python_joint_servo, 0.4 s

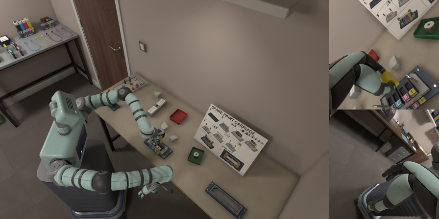R joints 120 50 -127 62 -98 140 -53, 522 -311 180, 0 1 -100, -95 -30 0, 63, tips 13 2 105, 18 77 106, 3 77 105. L joints 115 33 -100 81 -134 105 -97, 589 67 146, 0 1 -100, -70 -71 -1, 12, tips 13 -21 104, 13 -53 106, 5 -37 53. Torso joints 225. Base. Camera 611 -721 1314, 0 67 -74, 100 -2 -1
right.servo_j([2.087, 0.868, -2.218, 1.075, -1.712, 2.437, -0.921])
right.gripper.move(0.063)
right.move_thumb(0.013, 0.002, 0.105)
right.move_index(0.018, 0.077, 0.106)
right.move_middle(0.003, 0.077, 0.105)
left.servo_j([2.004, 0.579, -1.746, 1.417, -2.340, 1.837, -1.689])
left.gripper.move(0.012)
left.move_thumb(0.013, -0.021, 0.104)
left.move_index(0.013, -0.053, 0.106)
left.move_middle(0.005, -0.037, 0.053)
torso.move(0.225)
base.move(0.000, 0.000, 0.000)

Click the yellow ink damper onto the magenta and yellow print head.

right.servo_j([2.084, 0.871, -2.222, 1.070, -1.713, 2.436, -0.929])
right.move_thumb(0.013, 0.001, 0.105)
right.move_index(0.018, 0.077, 0.105)
left.servo_j([2.005, 0.569, -1.747, 1.406, -2.339, 1.839, -1.692])
left.gripper.move(0.000)
left.move_thumb(0.014, -0.034, 0.101)
left.move_index(0.014, -0.041, 0.102)
left.move_middle(0.005, -0.037, 0.054)
base.move(0.000, 0.001, 0.001)
